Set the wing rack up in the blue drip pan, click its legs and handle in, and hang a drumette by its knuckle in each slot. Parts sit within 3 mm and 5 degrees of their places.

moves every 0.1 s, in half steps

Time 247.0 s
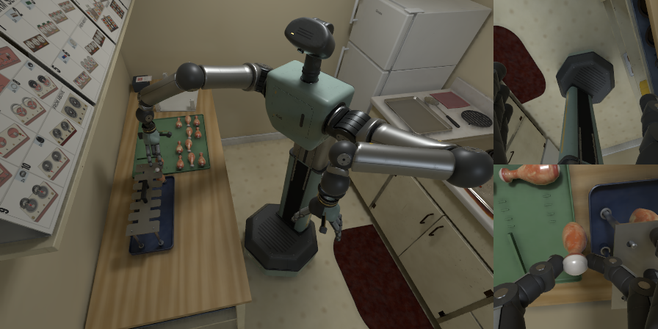C547 R390731484496600499517500401018t500480644i523577645m500516646r477578645e454619467 L564694362500600499406501533126t500576645i523426647m500426647r477426647e636614356

hold
hold
hold
R501500505
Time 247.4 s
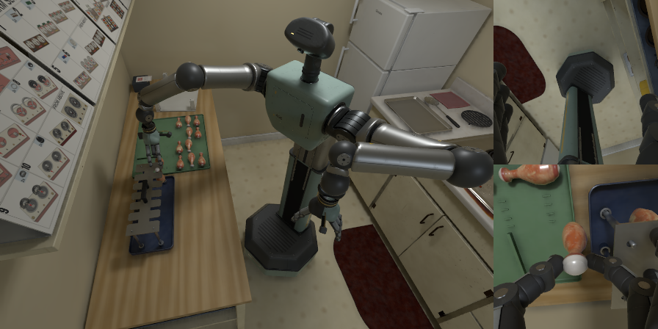C547 R390731483496600499517500401018t500480644i523577645m500516646r477578645e454619467 L564694362500600499406501533126t500576645i523426647m500426647r477426647e636614356

hold
hold
R502498501
hold
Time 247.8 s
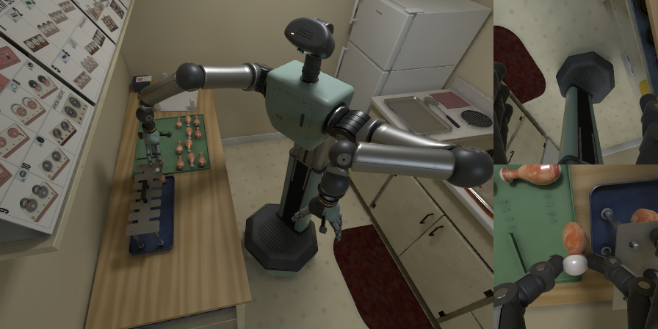C547 R390731484496600499517499401018t500480644i523577645m500516646r477578645e454619467 L564694362500600499406501533126t500576645i523426647m500426647r477426647e636614356

R492498498
R477498496501500503500
R453498494500500504500
R431496488499498506500
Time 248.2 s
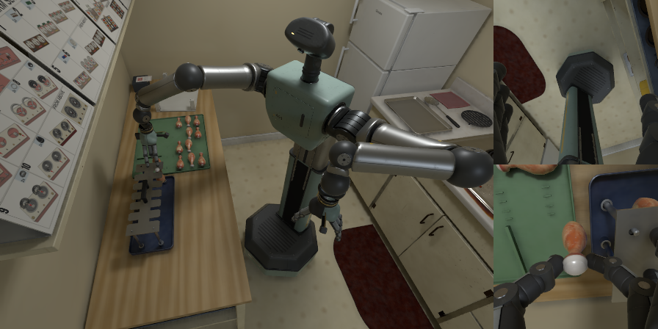C547 R384731483494600499517500401018t500480644i523577645m500516646r477578645e452620469 L564694362500600499406500533126t500576645i523426647m500426647r477426647e636614356

R416496486499498509500e467544529
R414498485498500511500e466552531
R424498475499500509500e467544537
R442498457498498508500
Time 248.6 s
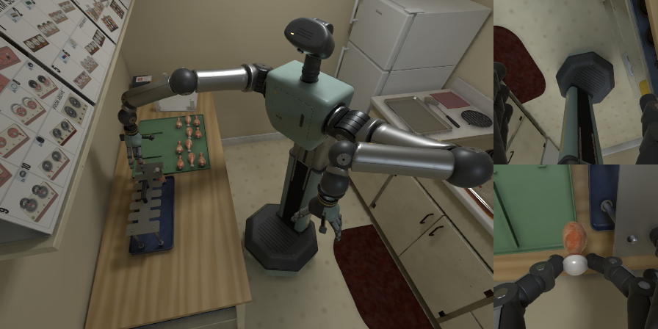C547 R366731478489599499518501402018t500480644i523577645m500516646r477578645e445629477 L564694362500600499406501533126t500576645i523426647m500426647r477426647e636614356

R468498443499498506500
R496498435e502526489
R512498431e509522475
R517502429
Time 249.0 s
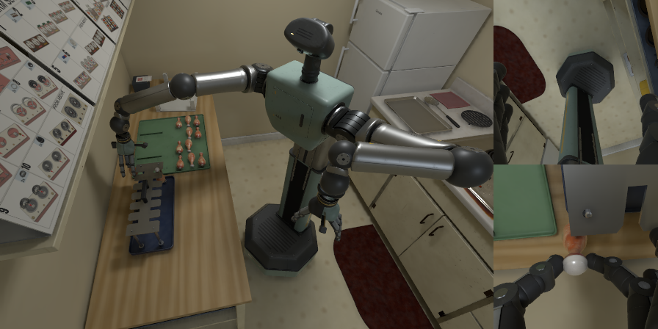C547 R363731464487599499518501402018t500480644i523577645m500516646r477578645e445634475 L564694362500600499406501533126t500576645i523426647m500426647r477426647e636614357

R515500437
R512500451
R509500473
R506498490
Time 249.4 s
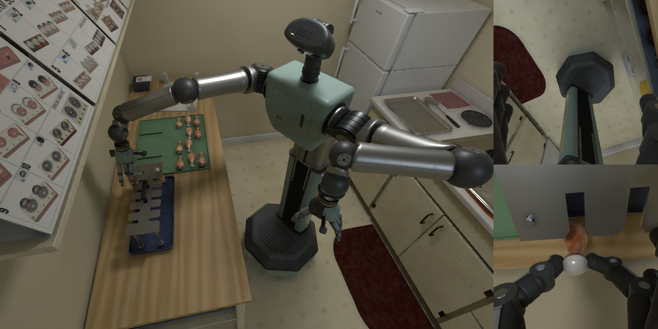C547 R365731453486599498519501402018t500480644i523577645m500516646r477578645e447635472 L564694362500600499406501533126t500576645i523426647m500426647r477426647e636614357

hold
hold
hold
hold
